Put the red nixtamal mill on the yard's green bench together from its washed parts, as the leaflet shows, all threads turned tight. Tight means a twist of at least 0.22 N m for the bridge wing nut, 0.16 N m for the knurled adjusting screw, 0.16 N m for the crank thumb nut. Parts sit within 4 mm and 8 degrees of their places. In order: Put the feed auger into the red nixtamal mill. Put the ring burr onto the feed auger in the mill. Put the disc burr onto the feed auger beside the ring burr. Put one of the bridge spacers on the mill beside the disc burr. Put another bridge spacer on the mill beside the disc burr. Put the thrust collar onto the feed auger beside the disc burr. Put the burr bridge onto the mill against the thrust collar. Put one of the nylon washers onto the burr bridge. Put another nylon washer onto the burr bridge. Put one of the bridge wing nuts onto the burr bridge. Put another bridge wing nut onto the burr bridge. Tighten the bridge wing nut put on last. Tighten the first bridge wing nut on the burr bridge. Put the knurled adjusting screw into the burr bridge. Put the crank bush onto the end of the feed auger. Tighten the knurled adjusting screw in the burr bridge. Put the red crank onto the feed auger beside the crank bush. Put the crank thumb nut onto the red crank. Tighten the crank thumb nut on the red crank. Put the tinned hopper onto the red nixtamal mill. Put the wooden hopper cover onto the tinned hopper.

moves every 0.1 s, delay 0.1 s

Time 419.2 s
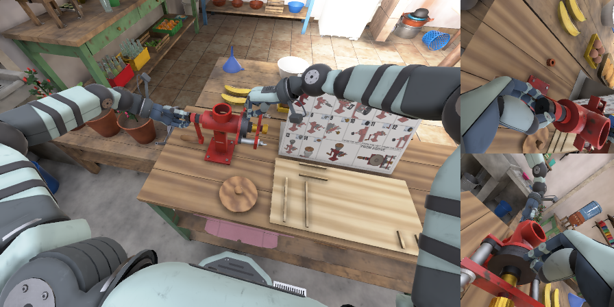C555 R514594356475596510411473537000t513542598i524543606m504535599r492534551e567526284 L464607367597501477490412453020t518477604i519442606m503447605r489450602e393561299

L501499501507500498500
L502499501t495465482i498528488m501507497
L502499501
Lt494465482
hold
L503500500t493465482m502507497
hold
Ri500501500m500506504 L503500500t495470487i500523492m501506498
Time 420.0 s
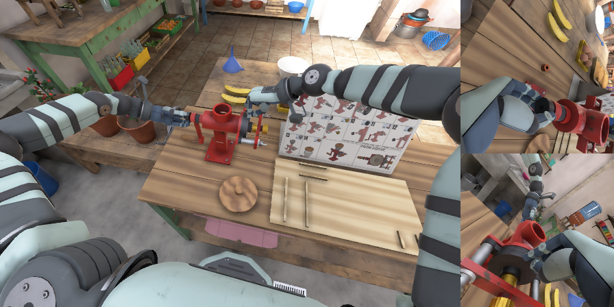C555 R515594356475596510411474537000t514542598i524542606m504535599r492534551e567526284 L464606367597500478488415448020t519477604i515441606m502447605r489450602e392562298

Lt496488497i500509498m501502499
Lt500501500i501500500m499500500
Li501500500m500499500r500499500
Lt499500500i500499500r500498500
Lt499500500m501499500r500498500
Lt499501500i500498500m500497500r500497500
Lt498506499i500494499m501492500r500492500
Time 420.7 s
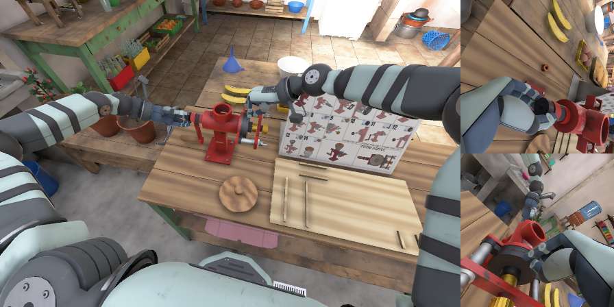C555 R515594356475596510411473537000t514542598i524543606m504535599r492534551e567526284 L464607367597500478488415448025t519480604i516439606m502446605r489448602e392562298

Lt495510499i501492499m501487500r500487500
Lt495509500i501493500m501485500r500487500
Lt496505500i501497500m501493500
Li501500500m501499500
Li500502500
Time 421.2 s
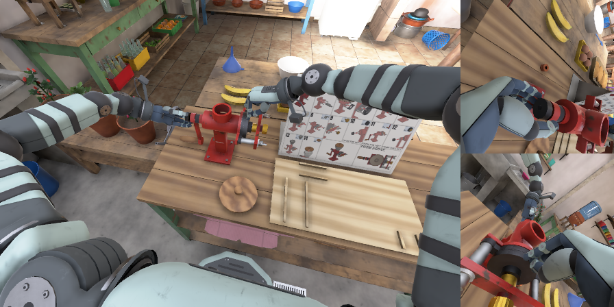C555 R514594356475596510411473537000t514542598i524543606m504535599r492534551e567526284 L465606367597500477488415448046t514489604i517431605m503430605r489433602e392562298

Li500501500m500502500
hold
Lt499499501
hold
R502505500i499500500
R502493500
R502479501
R500469499i501500500
